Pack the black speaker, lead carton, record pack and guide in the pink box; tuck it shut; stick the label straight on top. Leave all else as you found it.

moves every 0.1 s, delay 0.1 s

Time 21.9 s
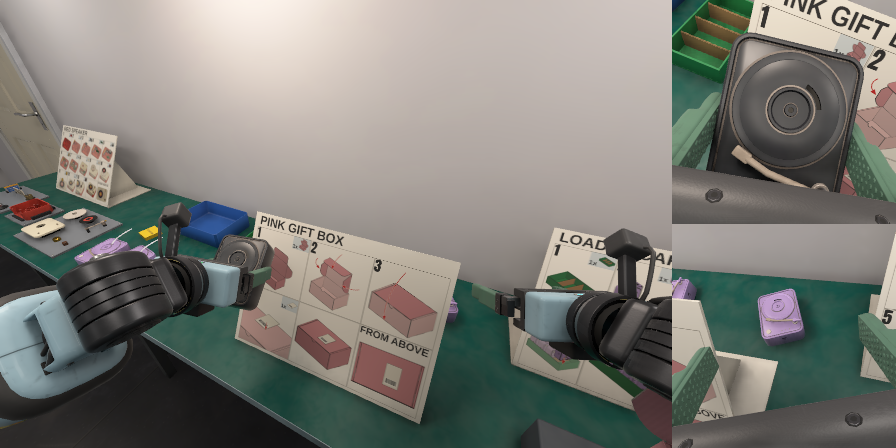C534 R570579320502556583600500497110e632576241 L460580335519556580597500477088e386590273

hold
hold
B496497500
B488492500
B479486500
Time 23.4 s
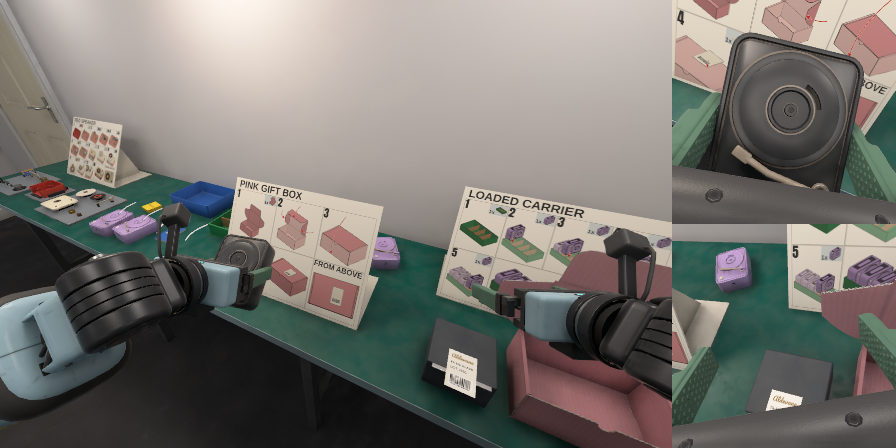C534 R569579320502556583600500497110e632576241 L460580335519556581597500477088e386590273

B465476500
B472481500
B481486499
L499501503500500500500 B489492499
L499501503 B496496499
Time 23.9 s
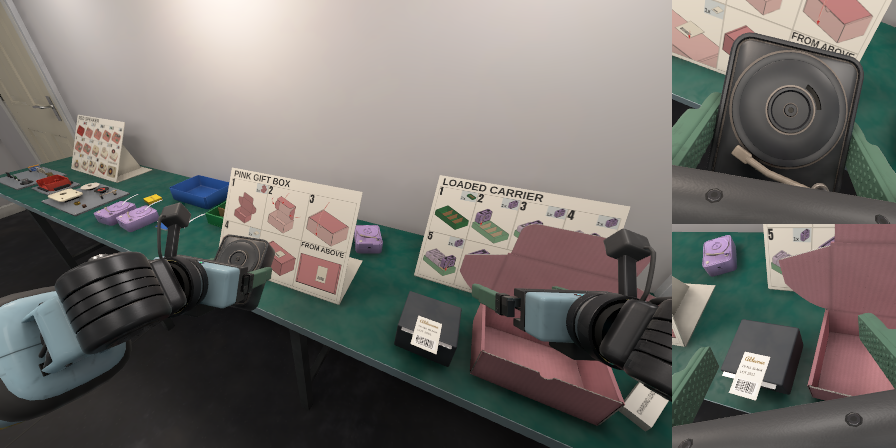C534 R569579320502556583600500497110e632576242 L460580335519556581597500477088e386590274

B501496496
B503490489
B503483481
B503477474
B504473469
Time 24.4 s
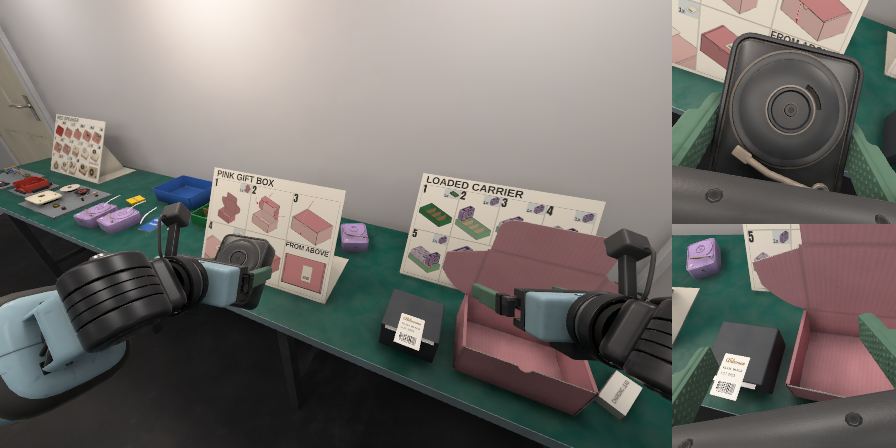C534 R570579320503556583600500497110e631576242 L460580335519556580597500477088e385590272

B504470466
B505467464
B505466462
B505466461
B505468463
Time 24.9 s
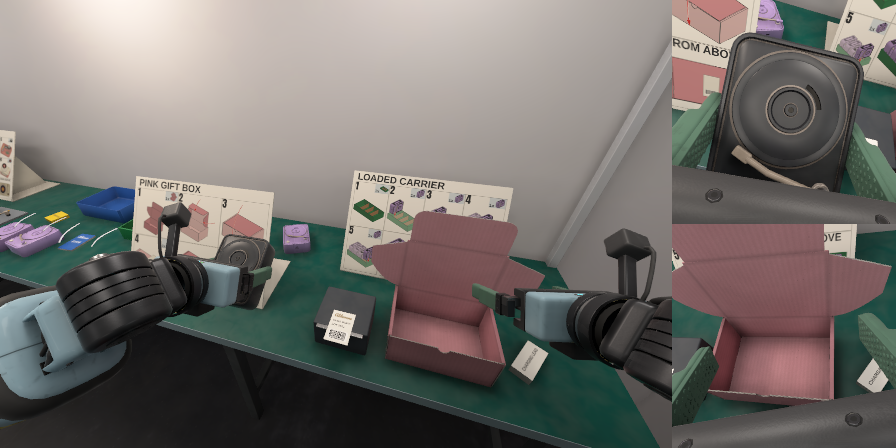C534 R569579320502556583600500497110e632576241 L460580335519556580597500477088e386590273

B505470466
B504474470
B503478475
B503484482
B502490489
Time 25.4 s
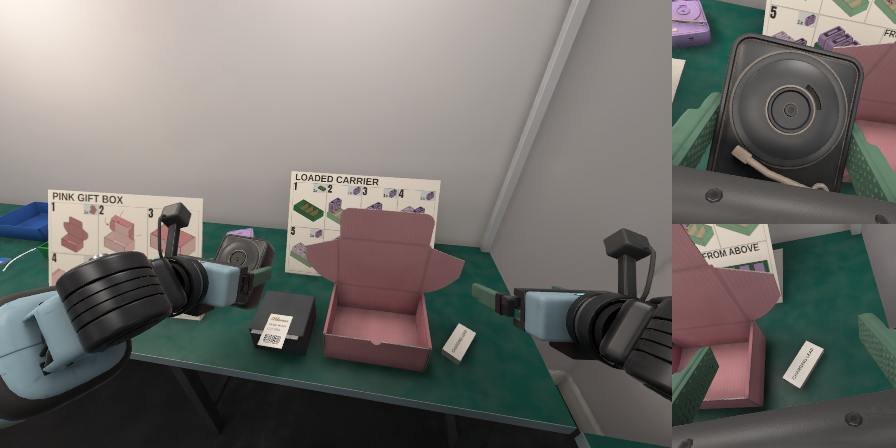C534 R569579320502556583600500497110e630576242 L460580335519556581597500477088e385590272

hold
hold
hold
hold
hold
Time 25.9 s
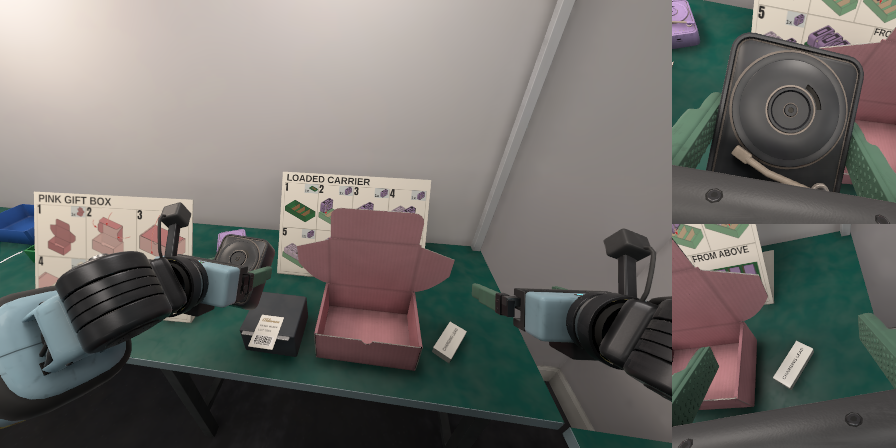C534 R570579320502556583600500497110e632576241 L460580335519556581597500477088e387590273

R500513505496505502494
R498526511491511504483
R497539517486516505500
R497546519484520506489
R496550520483522507500
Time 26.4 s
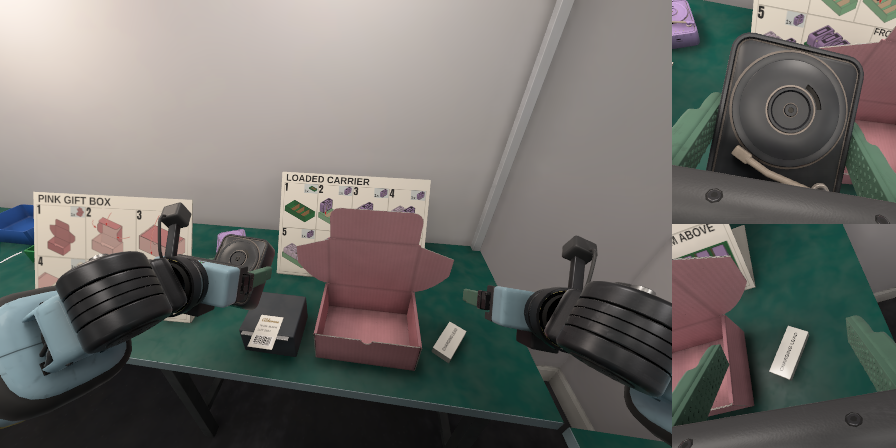C534 R569595327515572568596505474082e622583251 L460580335519556581597500477088e387590273

R496551519482522508489
R495550518482522508500
R495547518483521507495
R495538515486516505500
R496527510490512504500
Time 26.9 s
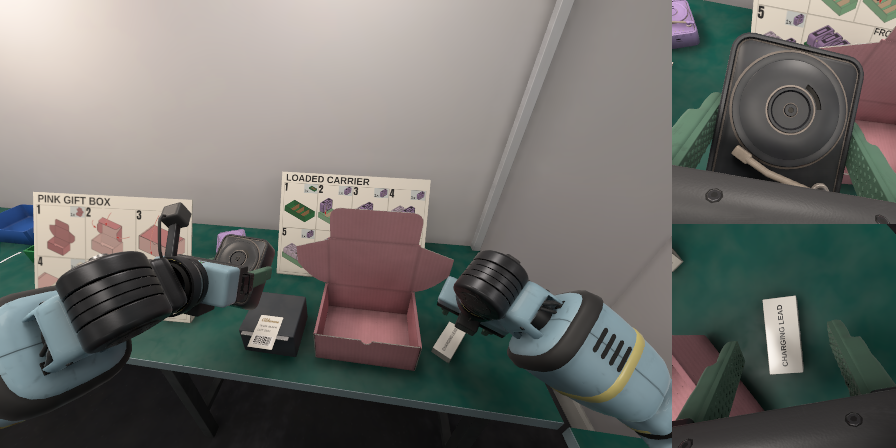C534 R566619336525590536579502439066e606590262 L460580335519556580597500477088e387590273

R499513505496506502500
R500504502499502501500
R500500500
hold
hold
hold
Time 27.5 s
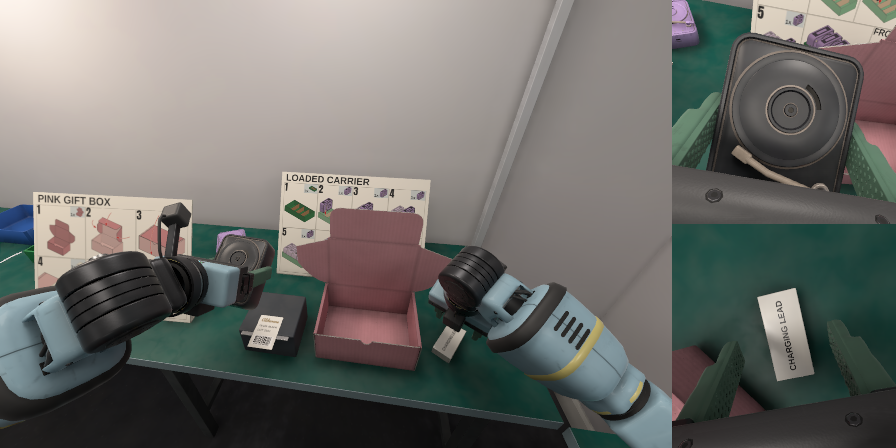C534 R566624338525593528574500433066e600591265 L460580335519556581597500477088e387590273

R498513499494499506496
R497526499489499510500
R498531500491500508496
R499528500496500504496
R500522500498500502500
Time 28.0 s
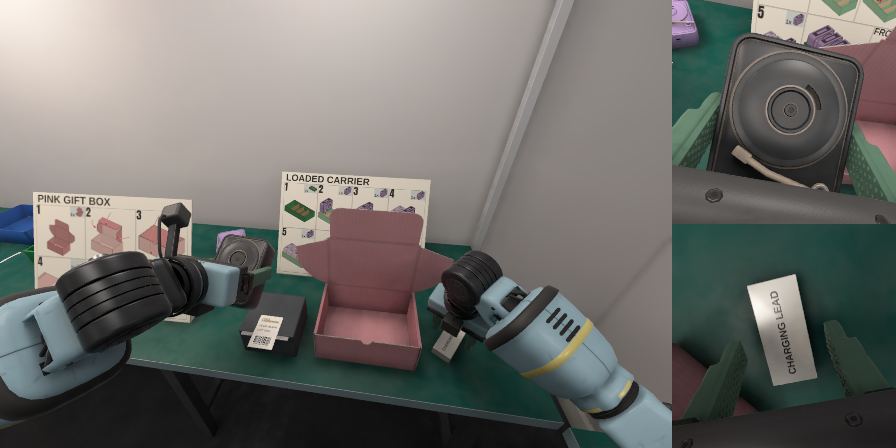C534 R565637338514598516575500433058e598594264 L460580335519556580597500477088e387590273

R500514500500500501496
R500507500
R500502500500500500496
hold
R500500500500500500496
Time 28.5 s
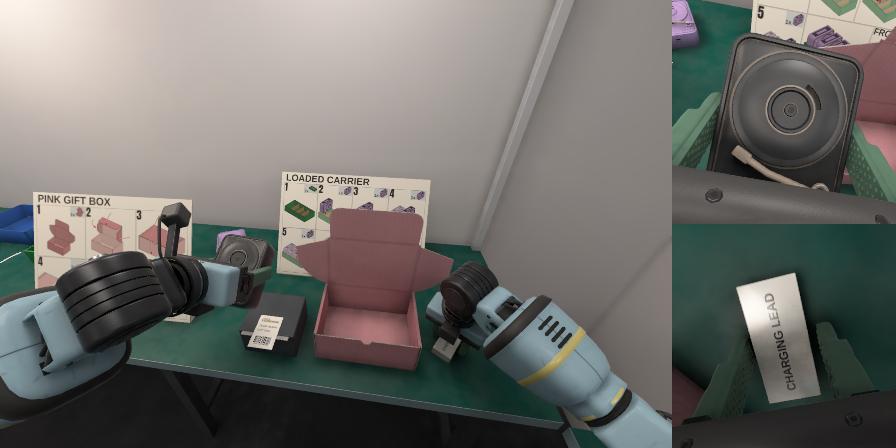C534 R565641338514598515575500433050e597595264 L460580335519556581597500477088e387590273

R500500500
R500500500500500500496
hold
R500500500500500500496
hold
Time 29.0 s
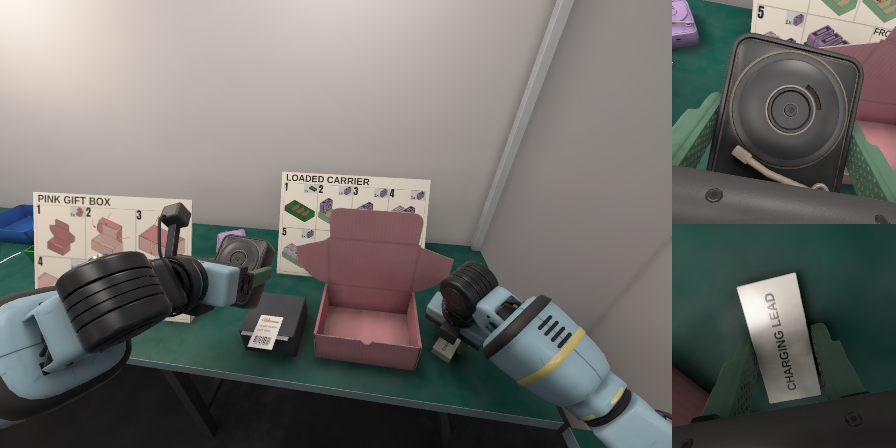C534 R565641338514598515575500433039e597595264 L460580335519556581597500477088e387590273

R500500500500500500496
hold
R500500500500500500496
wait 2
R500486500
R501471499501499499500
R502460496505496498506
R504458492509492496500
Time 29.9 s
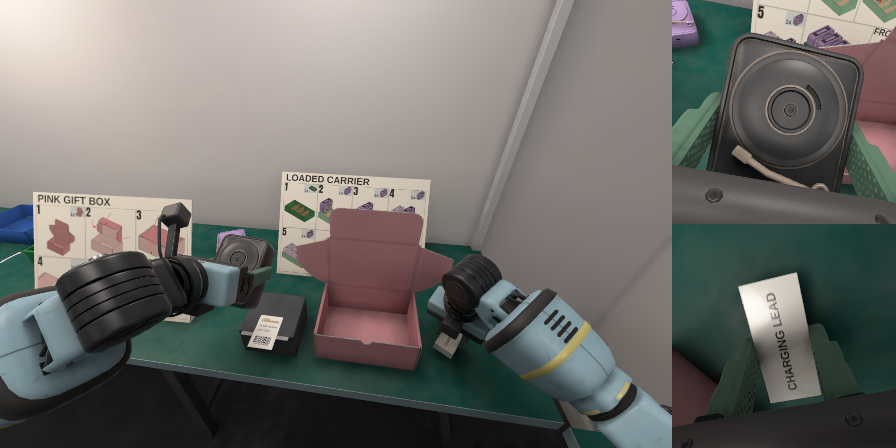C534 R565632338514597518576501435038e600593264 L460580335519556581597500477088e387590273

R505460488515486494500
R505466483519481492500
R504470481521480491500
R503470481521480491500
R503471481521480492500
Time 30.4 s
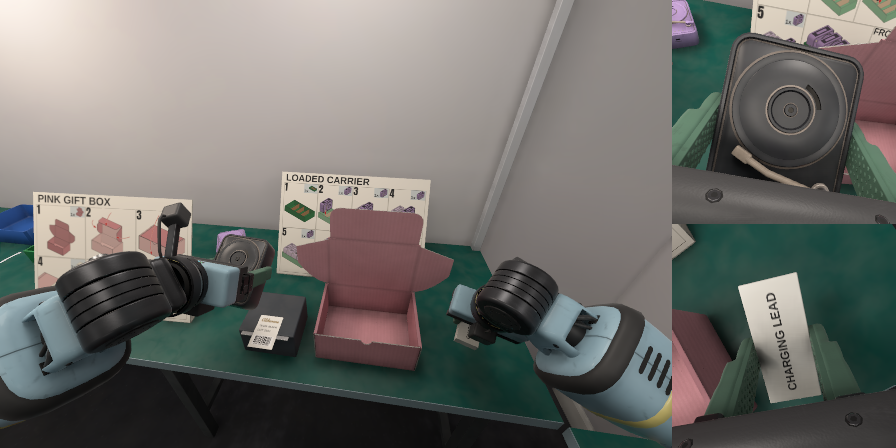C534 R567612330515583553592507462038e618589252 L460580335519556581597500477088e386590273

R503471482521480492500
R502473483519482492500
R500476484517485493500
R500486491510491496500
R500496497
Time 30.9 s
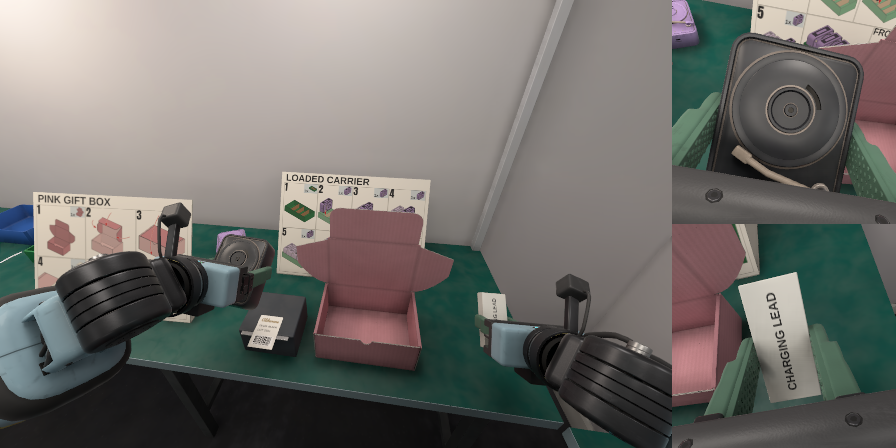C534 R568598320503558581600500496038e631583236 L460580335519556581597500477088e386590273

hold
hold
hold
B505499499
B512496497
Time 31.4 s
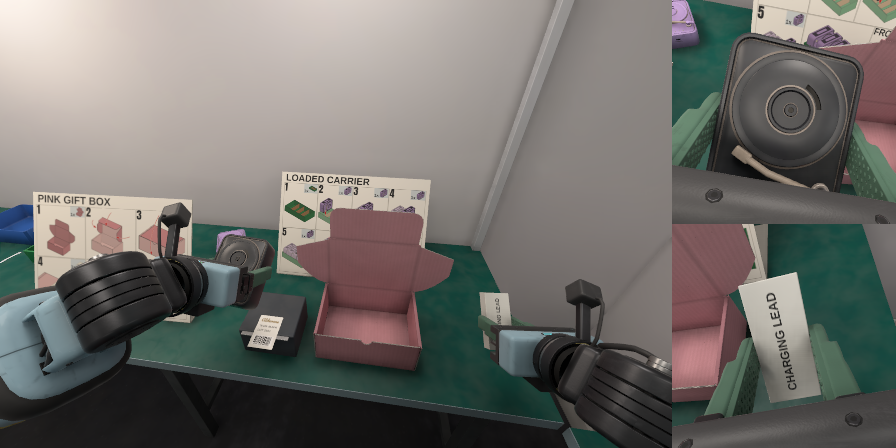C534 R568597320502557582600500497038e632583237 L460580335519556581597500477088e387590274

B513496496
hold
hold
hold
hold
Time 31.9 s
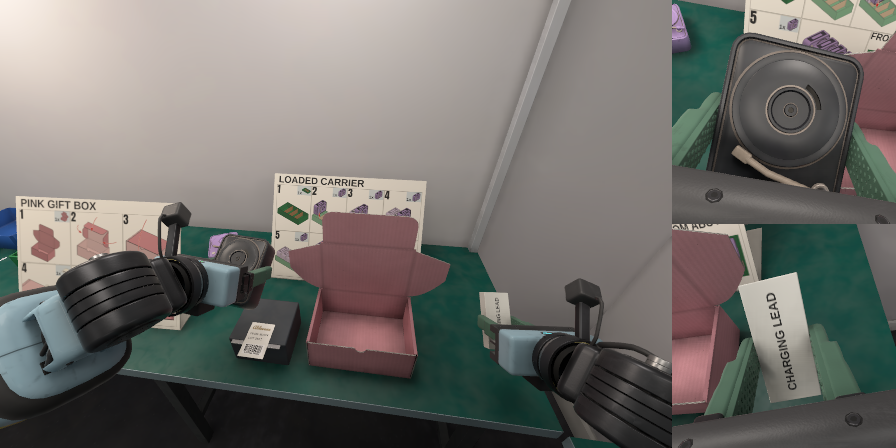C534 R568597320502557582600500497038e631583236 L460580335519556581597500477088e387590273

hold
hold
hold
L510506501497499500500
L522514504494498501500
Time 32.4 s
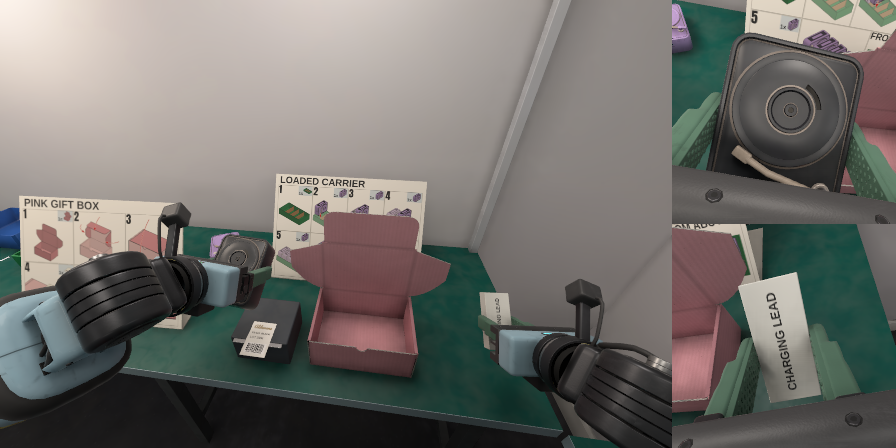C534 R568597320502557582600500497038e631583236 L461580335519557580597500477088e389591275

L533521507491498502500
L539524508488498502500
L543527508487497502500
L544528508487497503500
L545528508486497503500
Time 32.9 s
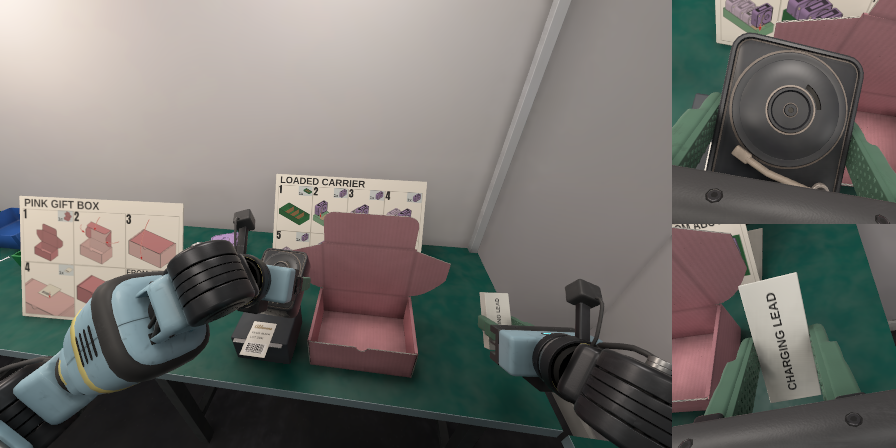C534 R568597320503557582600500497038e631583236 L478592339514571569598499481088e407594284

L545527508487497502500e551503511
L544527507487497502500
L539524507488497502500
L532519506491498501500
L523514504494499500500
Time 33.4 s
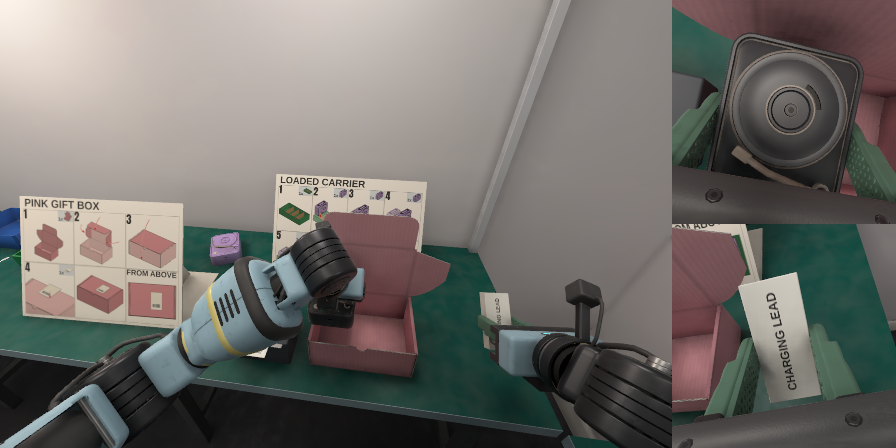C534 R568597320503557582600500497038e631583236 L504608344505588547599500488088e438593291

L512507502497499500500
hold
hold
hold
L500513499499500500500
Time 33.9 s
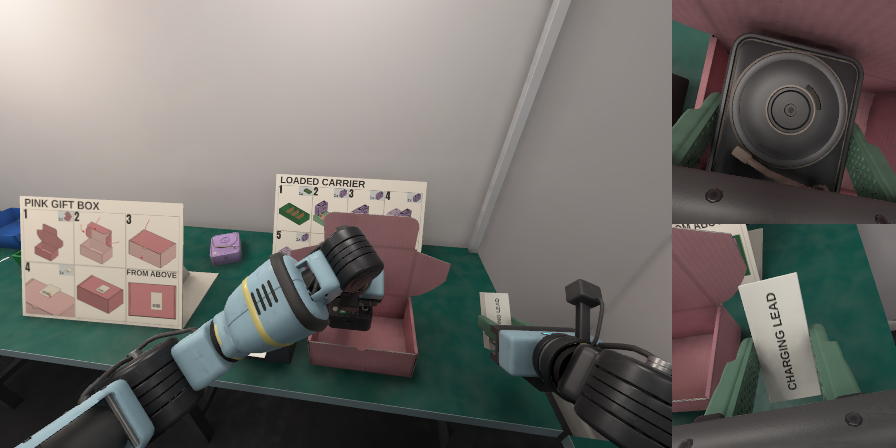C534 R568597320502557582600500497038e631583236 L509611345505590544599500489088e442593292

L500528499498500500500
L499537499
L499539498499500500500
L499535498498500500500
L499528499
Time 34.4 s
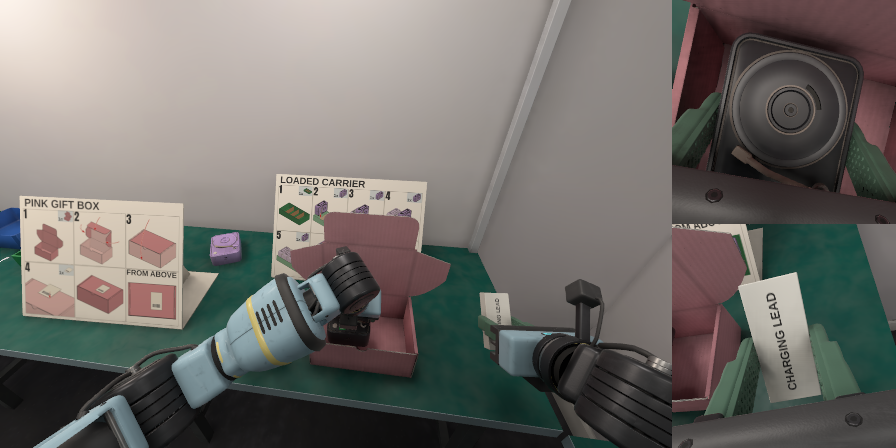C534 R568597320502557582600500497038e631583236 L509628344504591541599500489088e440600287

L500519499
L500514499500500500510
L500507499
hold
hold
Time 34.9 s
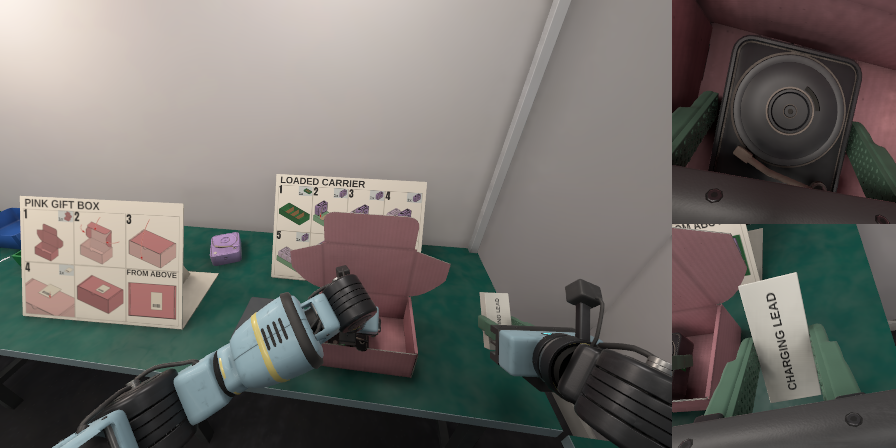C534 R568597320502557582600500497038e631583236 L509636344505591541599500489098e439602285

hold
hold
R490505505495501500500 L500486500
R478510511488501501500 L500471500
R467515516483502502500 L500458501e505488510
R460518519479503502500 L497452501
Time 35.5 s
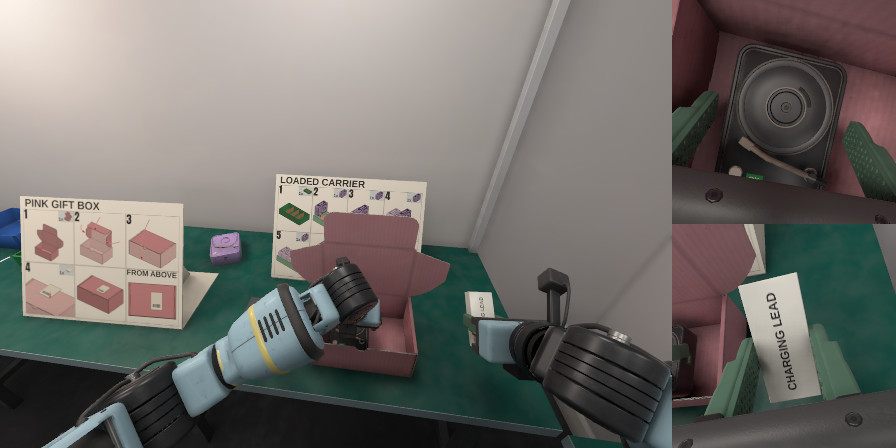C534 R562600323503567574600501496038e626585243 L509628344504591541599500489098e440600287

R456519520477503502500 L486454498504501499500
R455518520477502502500 L471461495509502499500
R455517519477502502500 L457473492513503498500
R457516518478502502500 L449481490516504497500
R466513514483502501500 L445486490516504497500e435509476
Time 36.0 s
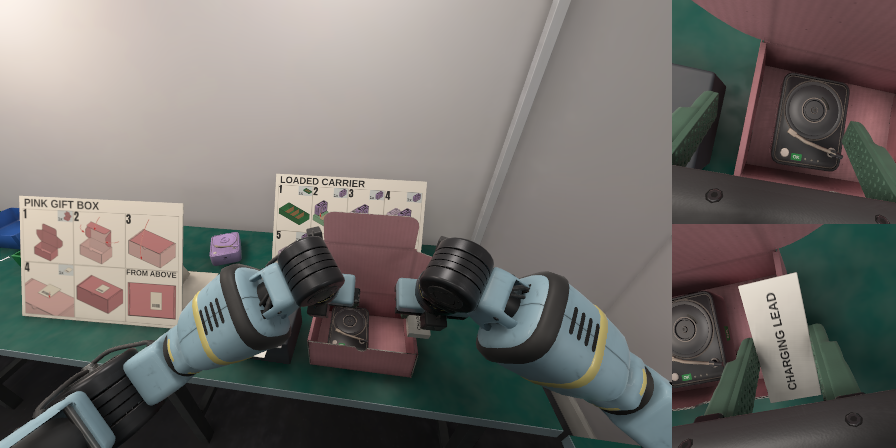C534 R538611334503592539600501490038e599586269 L494607341509584554599499485098e428596289

R476509510488502501500 L445486490517504497500
R488505505494501501500 L447486489517503497500
L451486489515503498500
L460488491512503498500
L471491494509502499500
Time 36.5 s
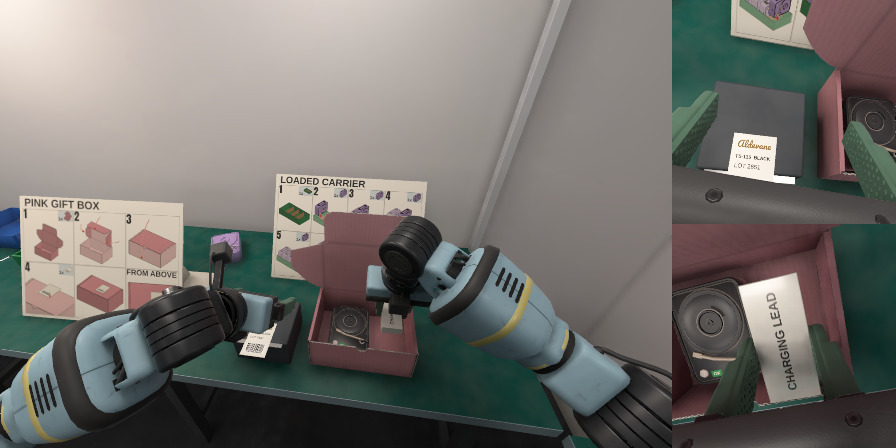C534 R529614338503597524599500488038e584584277 L464598335518561577598499478098e387595269

L484496497505501500500
hold
hold
hold
hold
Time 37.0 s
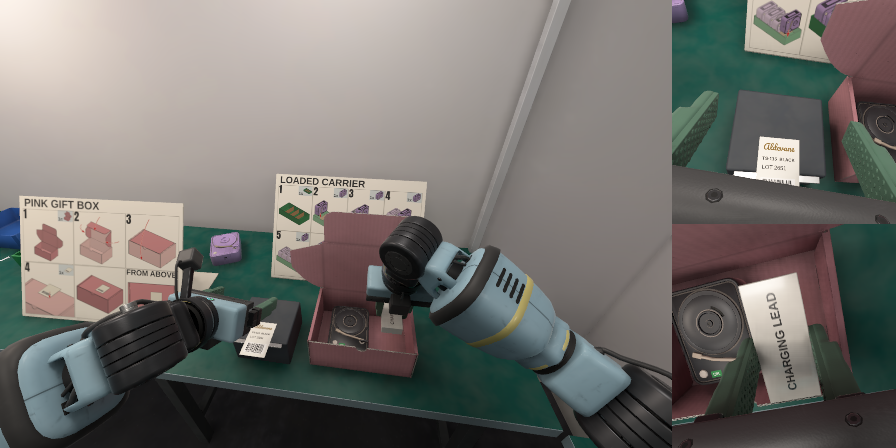C534 R529614338503597524599500488038e584584277 L459597334518557580597500477098e381593265

hold
R500514500
R500529500
R501538500500501500500
R501540500
R500536500
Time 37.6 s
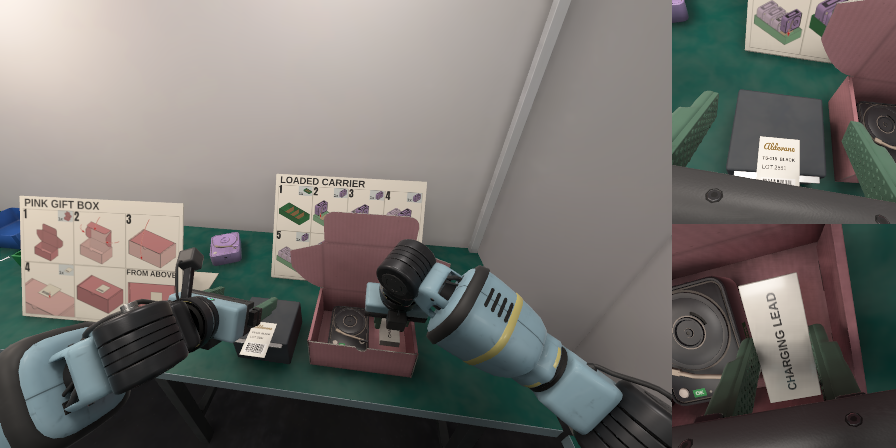C534 R529630338503597524599500487038e584590274 L460597334518558580597500477098e381593265

R500529500
R500521500
R500514500500500500511
R500507500
hold
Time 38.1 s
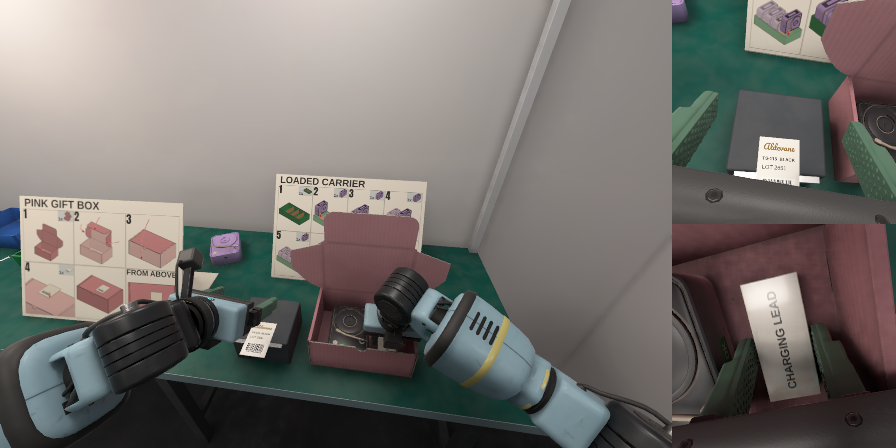C534 R529640338503597524599500487049e583594272 L460597334518558580597500477098e381593265

R500500500
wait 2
R500488500
R500474500
R500462500
R501455499501500500500
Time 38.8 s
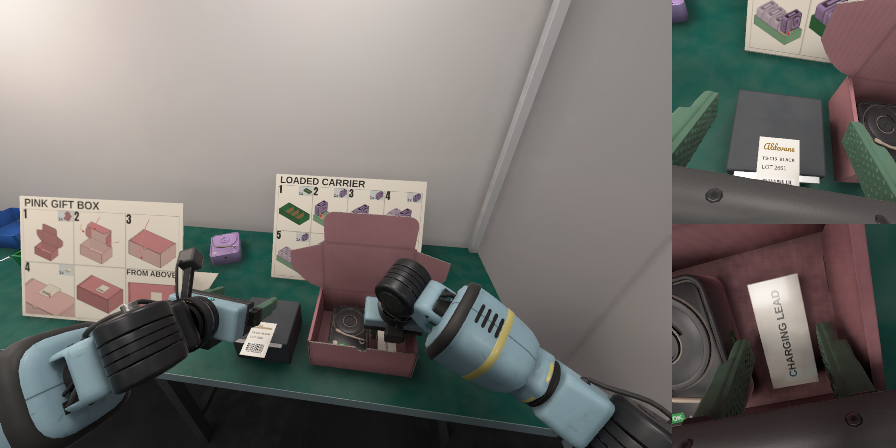C534 R529630338503597524599500487049e584590274 L460597334518557580597500477098e381593265

R508453497504500500500
R517457493509499499500
R531466488516498498500
R541477483521497498500e550506470
R546481480523496498500
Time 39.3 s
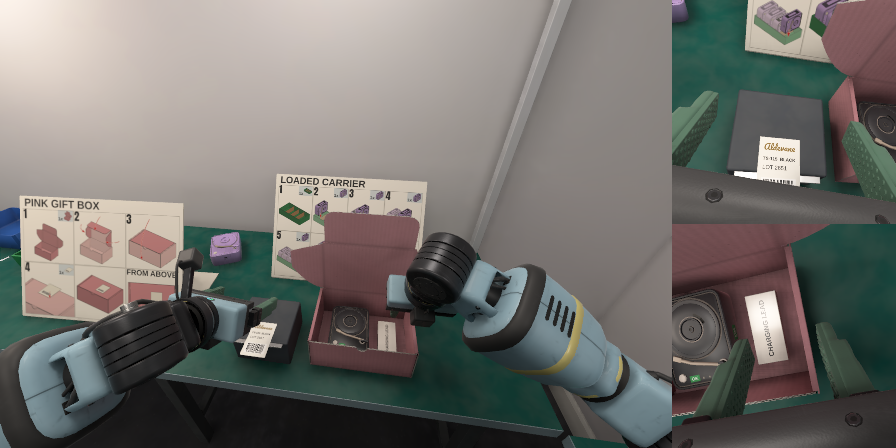C534 R542609333504589546600501490049e601587268 L460597334518558580597500477098e381593265

R545481480524497498500
R544480481524497498500
R540481482522497498500
R532484485517497498500
R523489488512498499500
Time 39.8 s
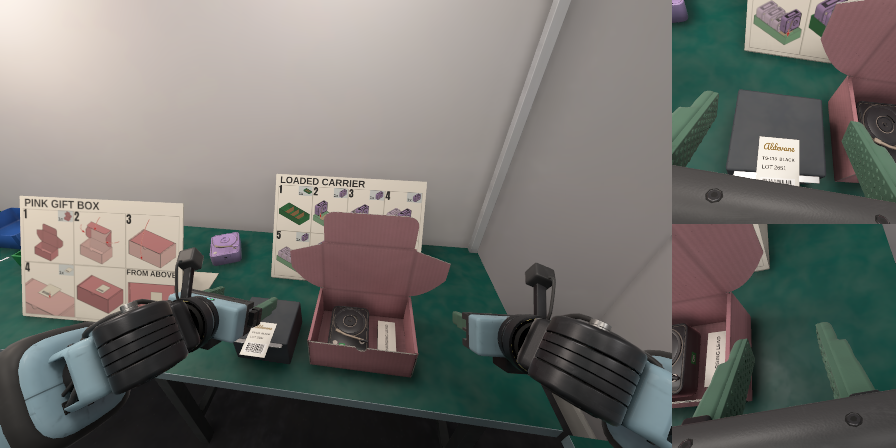C534 R564599323502562578600500497049e627584242 L459597334518557580597500477098e381593265

R512494494507499499500
R504498499
hold
hold
hold
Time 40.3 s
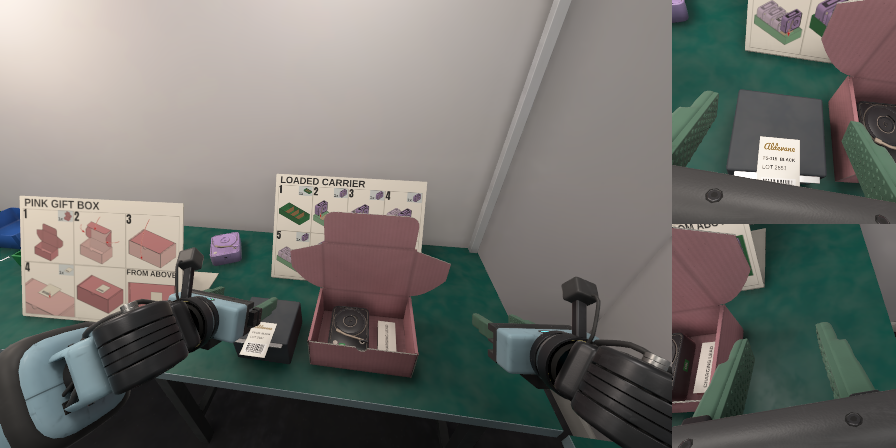C534 R567597321502557582600500498049e631582237 L460597334518558580597500477098e381593265

hold
B500502500
B500504499
B499505499
R499500500 B499506499
B499508499
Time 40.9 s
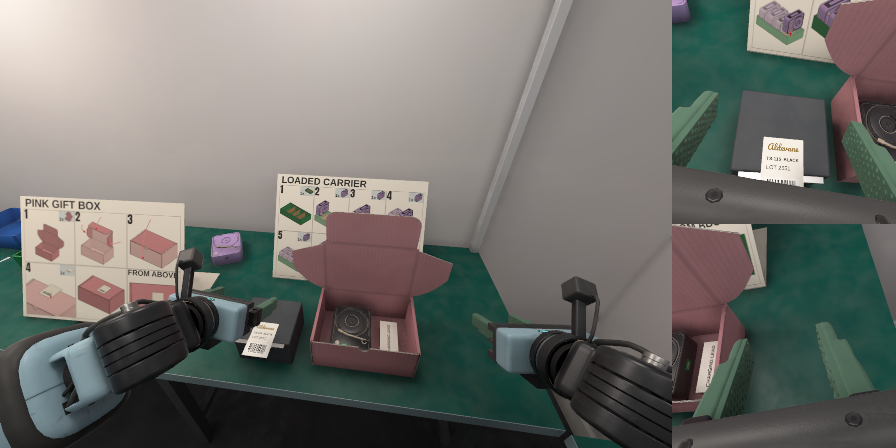C534 R567597321502557582600500498049e631582237 L460597334518558580597500477098e382593265

B499510498
B499511498
B499512498
B498513498
B498514497
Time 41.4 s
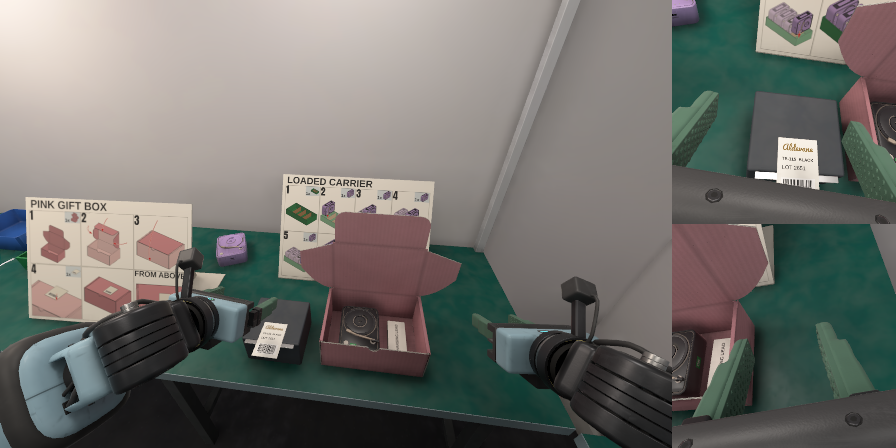C534 R567597321502558582600500498049e631582237 L459597334518558580597500477098e381593265

B498516497
B498517497
B498518496
B498520496
B498521496
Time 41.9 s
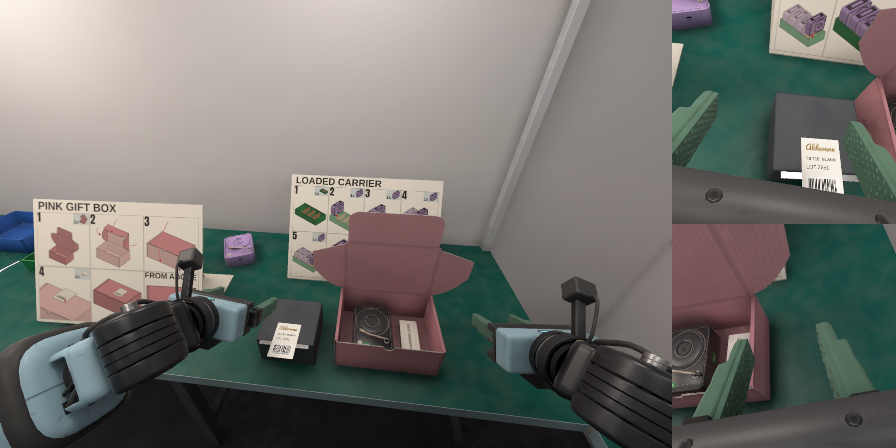C534 R567597321502558582600500498049e631582237 L459597334518558580597500477098e381593265

B498522496
B498523496
B497524496
B497526495
B497527495
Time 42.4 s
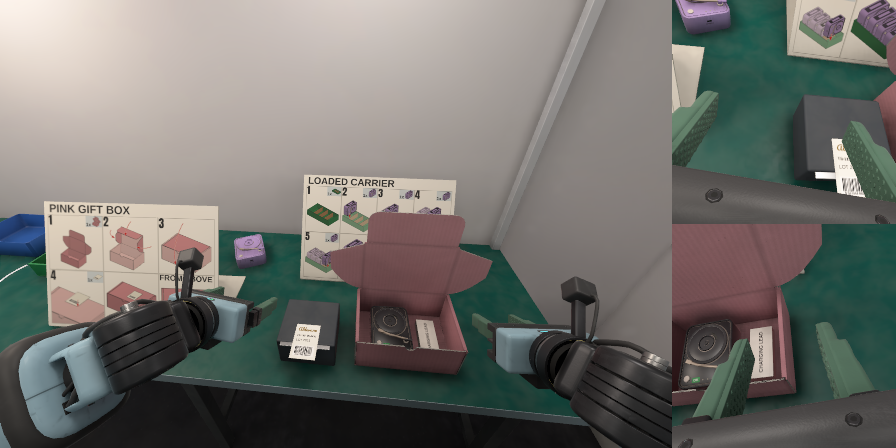C534 R567597321502557582600500498049e631582237 L459597334518558580597500477098e381593265

B497528495
B497528495
B497530494
B497531494
B497532494
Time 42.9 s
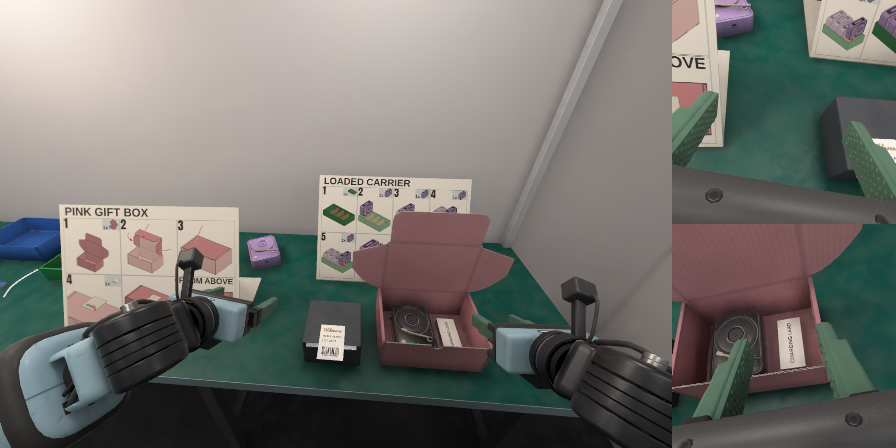C534 R567597321502557582600500498049e631582237 L459597334518558580597500477098e381593265

B496532494
B496533494
B496534494
B497535494
B497536494
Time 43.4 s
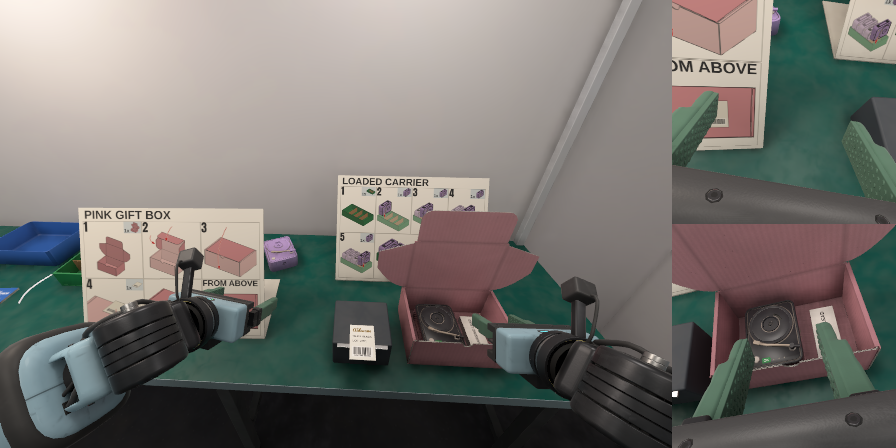C534 R567597321502557582600500498049e631583237 L459597334518557580597500477098e381593265

B496536493
B496537493
B496537493
B496538493
B496539493
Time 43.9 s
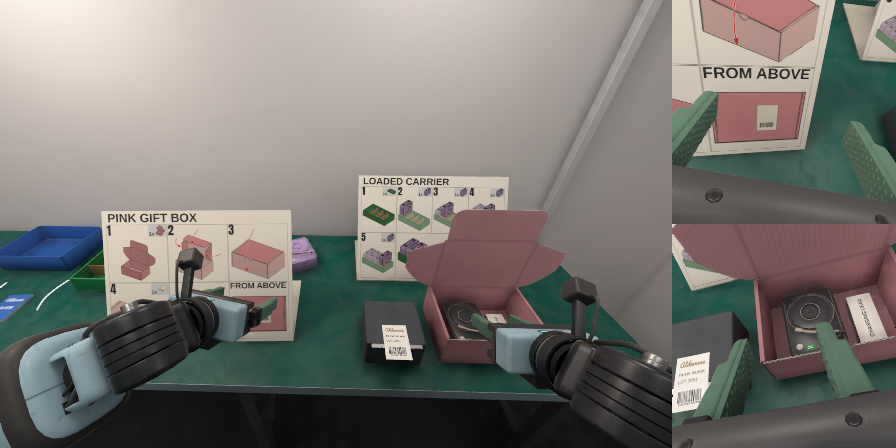C534 R567597321502558582600500498049e631582237 L459597334518558580597500477098e381593265

B496539493
B496539493
B496539493
B495540493
B495540492
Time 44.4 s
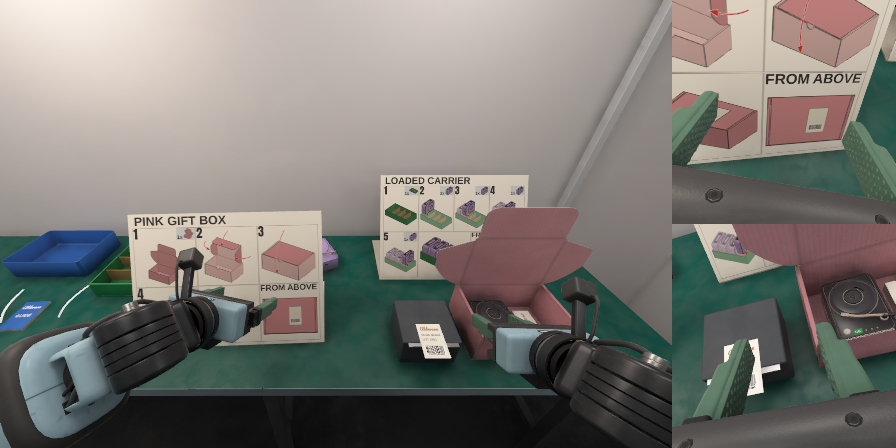C534 R567597321502558582600500498049e633582237 L459597334518558580597500477098e383593265

B496541492
B496541493
B496540493
B496540492
B496540492
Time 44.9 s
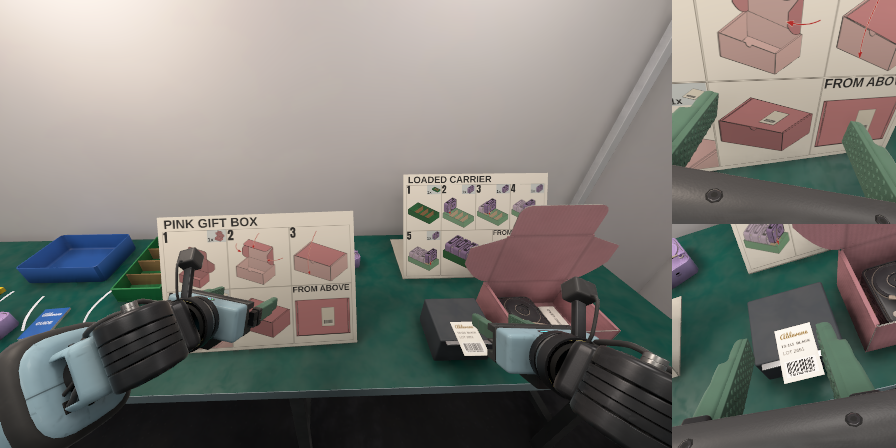C534 R567597321502557582600500498049e631582237 L459597334518558580597500477098e381593265

B496540493
B496541493
B495540493
B495540492
B496539492
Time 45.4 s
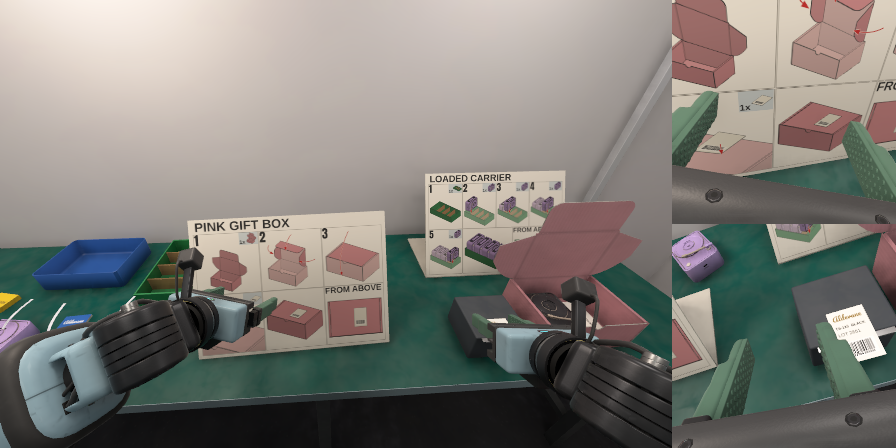C534 R567597321502558582600500498049e633582237 L460597334518558580597500477098e384593265

B496540493
B496539493
B496538493
B496538493
B496538493
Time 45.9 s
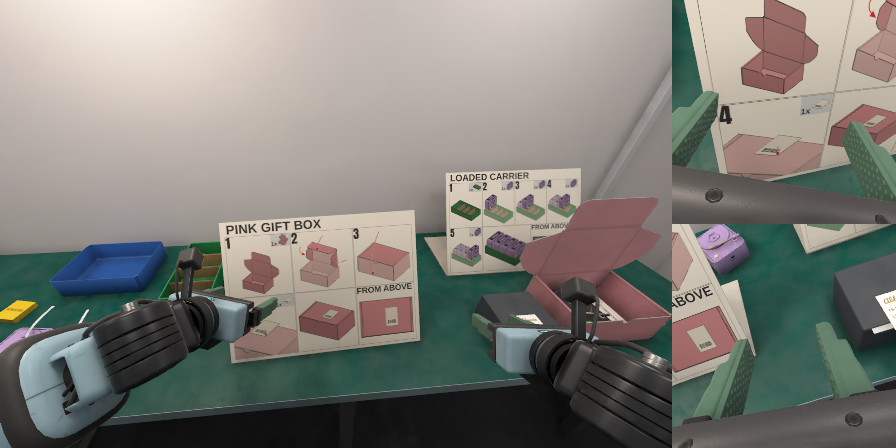C534 R567597321502557582600500498049e633582237 L460597334518558580597500477098e383593265

B496537493
B496536493
B496535494
B496535494
B497535494
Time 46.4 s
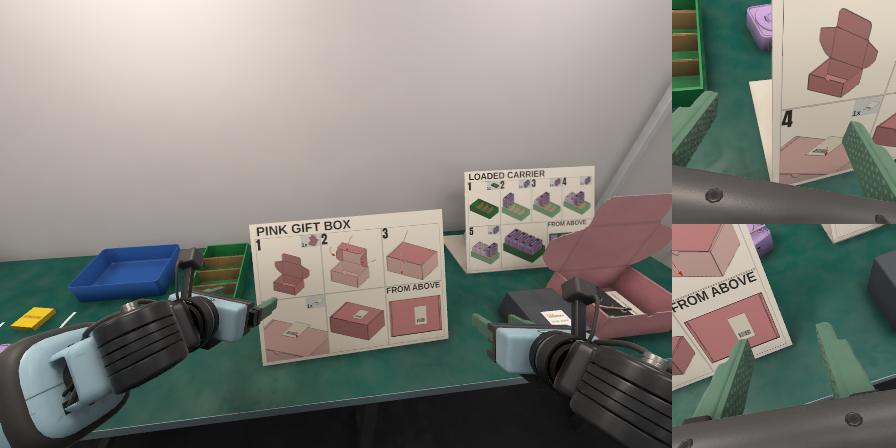C534 R567597321502557582600500498049e631582237 L459597334518558580597500477098e381593265

B497534494
B496533494
B496532494
B497531494
B497530494
